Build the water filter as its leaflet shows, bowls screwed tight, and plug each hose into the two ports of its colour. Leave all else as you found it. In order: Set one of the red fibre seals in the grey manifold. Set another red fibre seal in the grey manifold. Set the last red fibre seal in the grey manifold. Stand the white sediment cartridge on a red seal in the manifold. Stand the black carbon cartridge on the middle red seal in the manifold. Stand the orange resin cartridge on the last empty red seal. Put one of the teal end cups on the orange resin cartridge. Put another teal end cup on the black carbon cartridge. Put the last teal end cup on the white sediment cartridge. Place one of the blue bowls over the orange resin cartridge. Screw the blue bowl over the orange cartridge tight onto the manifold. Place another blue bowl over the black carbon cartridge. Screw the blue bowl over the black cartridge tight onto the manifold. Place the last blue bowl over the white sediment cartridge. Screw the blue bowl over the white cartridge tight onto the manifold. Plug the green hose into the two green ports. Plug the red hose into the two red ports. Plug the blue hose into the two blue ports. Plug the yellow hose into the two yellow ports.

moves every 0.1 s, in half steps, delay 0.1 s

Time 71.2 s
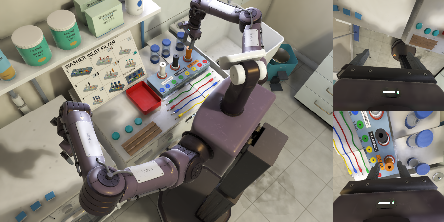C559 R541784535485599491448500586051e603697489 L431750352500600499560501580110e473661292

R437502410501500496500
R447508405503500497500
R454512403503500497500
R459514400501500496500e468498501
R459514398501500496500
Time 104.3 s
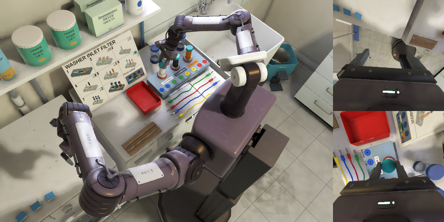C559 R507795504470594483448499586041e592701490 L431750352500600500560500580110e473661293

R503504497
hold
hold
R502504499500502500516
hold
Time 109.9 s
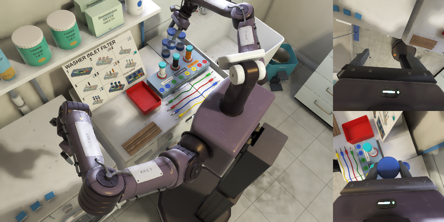C559 R520768538455586477453500588055e594691489 L431750352500600499560500580110e473661292

R602486501500474500500
R592494498501480498500
R563508498
R532520497e496522505
R514516496e491520503
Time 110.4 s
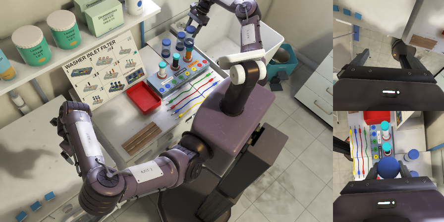C559 R545766538462586468435500576055e598687488 L431750352500600499560500580110e473661292

R503506497e487508500
Re488500499
R502496494
hold
hold
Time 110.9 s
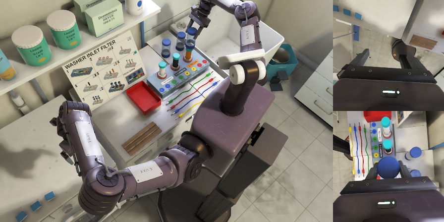C559 R546768538462587467435500576055e598689488 L431750352500600499560501580110e473661292

hold
hold
hold
R499498496
hold
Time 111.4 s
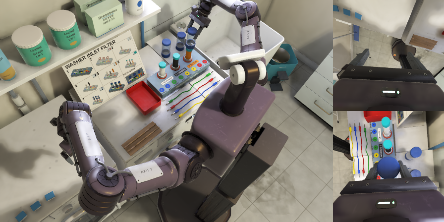C559 R546768538462587468435500576055e598689488 L431750352500600499560500580110e473661292

R502498494
hold
hold
R500520494
R498546491
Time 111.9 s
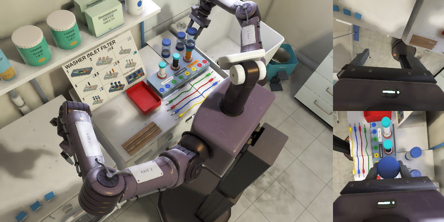C559 R546768538462587468435500576055e598689488 L431750352500600499560501580110e473661292

R498568493e491544508
R501580498e479558506
R503574497
R501558496
R501538496
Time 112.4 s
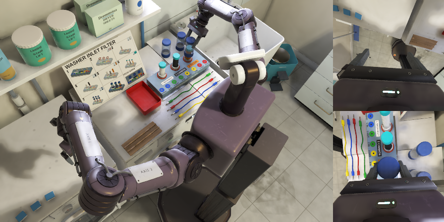C559 R546787538462587467435500576055e597700490 L431750352500600499560500580110e473661292

R502524494
R501510496
hold
hold
hold
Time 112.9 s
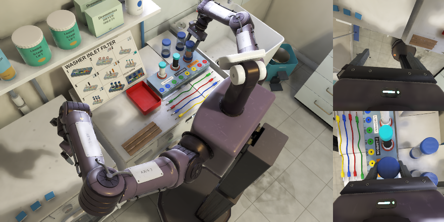C559 R546793538462587467435500576055e595704490 L431750352500600499560500580110e473661292

R502504494502498501510
hold
hold
hold
R501496498502500499500
R501498498506500493500
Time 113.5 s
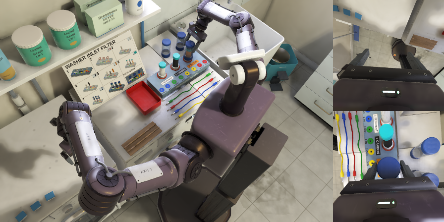C559 R546794537462587467434500576065e596704490 L431750352500600499560501580110e473661292

R502500499512500489500
R504500499516500482500
R504500499519500477500
R504500501522500475500
R506500502524500474500
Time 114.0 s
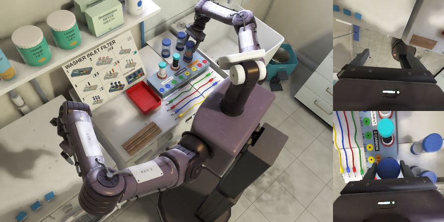C559 R546794538475594478434500575065e598701490 L431750352500600499560501580110e473661292

R504500501524500474500
R504498501521500477500
R504498499516500482500
R504498499512500487475
R504498499506498493500
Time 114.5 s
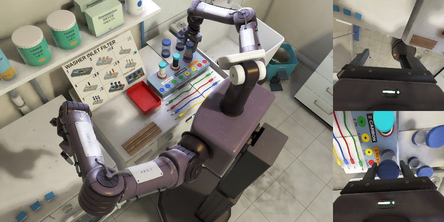C559 R547794539496600497434500575065e597698489 L431750352500600499560500580110e473661292

R503498497501496498500
hold
hold
hold
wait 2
R501500498500546500500
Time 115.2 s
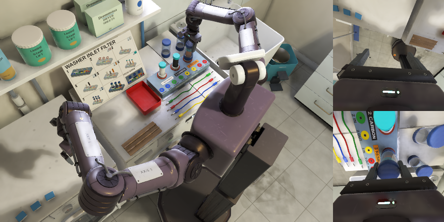C559 R548794539500600500433500574055e597697489 L431750352500600499560500580110e473661292

R501500498500592500500
R501500498500606500500e495512503
R501500496500608500500
R501500496500608500500
R501500496500608500500
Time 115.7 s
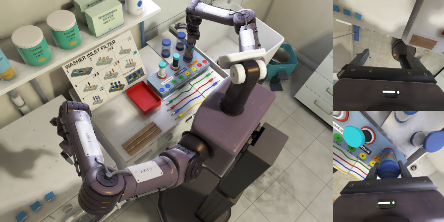C559 R547795539500600500513500599055e598700490 L431750352500600499560500580110e473661292

R501500496500608500500
R501500496500608500500e492508500
R501500496500606500500
R502500494500606500500
R502500494500608500500
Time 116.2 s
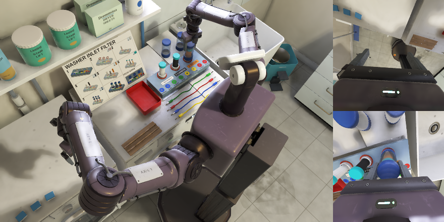C559 R548795540500600500591500541055e598703490 L431750352500600499560501580110e473662292

R500500494500602500510
R500500494500576500508
R500500494500546500500
R499500496500520500500
hold
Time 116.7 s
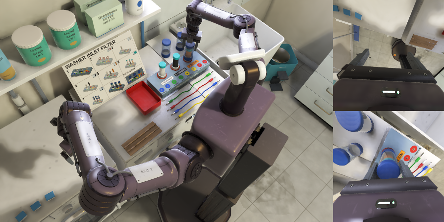C559 R548795539500600500596500472065e599706490 L431750352500600499560501580110e473661292

hold
hold
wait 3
R501496496
R503496497
hold
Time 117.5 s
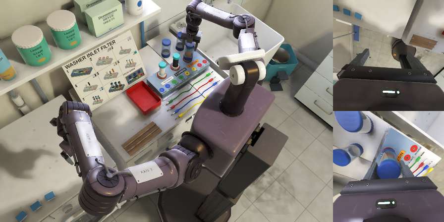C559 R548795539500600500596500472063e598706489 L431750352500600499560500580110e473661292

hold
hold
R501498498500456500500e487490502
R501498498500410500500
R501496498500394500500
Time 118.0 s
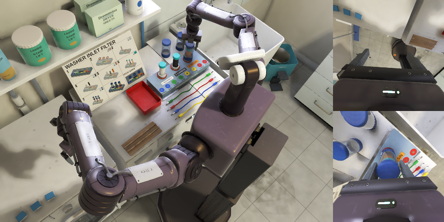C559 R548795540500600500600500495063e598705490 L431750352500600499560500580110e473661292

R501498496500394500500
R501498496500394500500
R501498496500394500500e489488501
R501498498500394500500
R501498498500394500500
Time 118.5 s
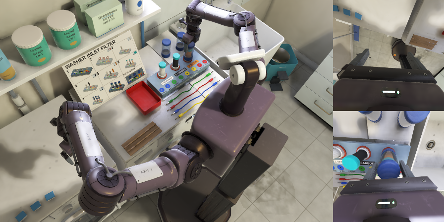C559 R548795539500600500557500582063e598703490 L431750352500600499560500580110e473661292

R501498496500394500500e489486501
R501498496500394500500
R502498499500394500500
R503498497500394500500
R501498498501394502500
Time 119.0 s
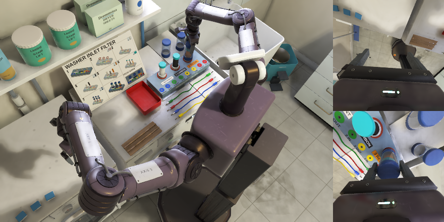C559 R548795539500600500460500592063e597699490 L431750352500600499560500580110e473661292

R501498496500392500500
R503498497500392500500e487496500
R501498498500394500500
R502500499500396500500e494502500
R501496498500394500500
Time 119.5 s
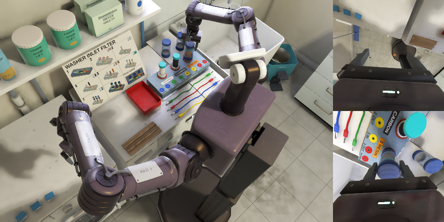C559 R548795539500600500401500514063e596697490 L431750352500600499560500580110e472661292

R503496497500394500500e496504501
R501496496499394502500
R505500497500394500500e496504501
R501498498502392501500
R501498496500394500500e489506501
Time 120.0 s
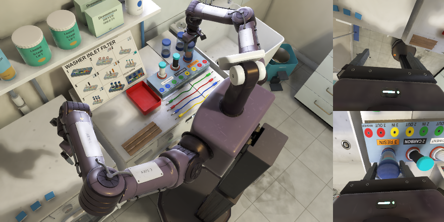C559 R548795539500600500436500423063e596697489 L431750352500600499560500580110e473662292

R499496498500394500500
R503500497500394500500e494500500
R501498498500394500500
R503498497500394500500
R501496498500398500477
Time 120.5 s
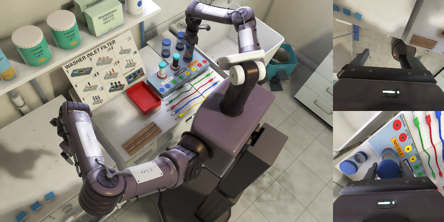C559 R548795539500600500532500405063e596697489 L431750352500600499560500580110e473662292

R502498499500426500500
R501498498500456500500
R501498496500480500500
R501498496
hold
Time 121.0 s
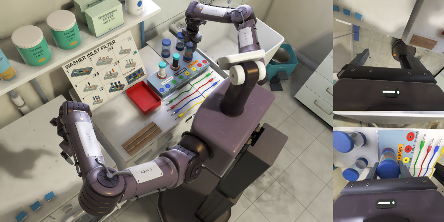C559 R548795539501600500573500432054e595695489 L431750352500600499560500580110e473662292

R501498496500500500500
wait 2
R501498496500544500500
R501498496500590500500
R501498496500606500500
R501498496500606500500
R501498496500606500500
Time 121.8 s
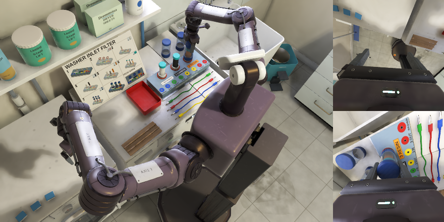C559 R548795539500600500528500404054e596697489 L431750352500600499560501580110e473662292

R501498498500606500500
R501498498500606500500
R501498498500606500500
R501498498500606500500
R501498498500606500500
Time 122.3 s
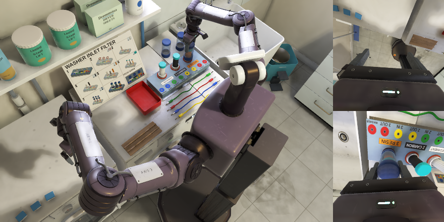C559 R548795539500600499434499425054e597702490 L431750352500600499560500580110e473662292

R501498498500606500500e494510500
R501498498500606500500
R501498498500606500500
R501498498500606500500e491504502
R501498498500606500500
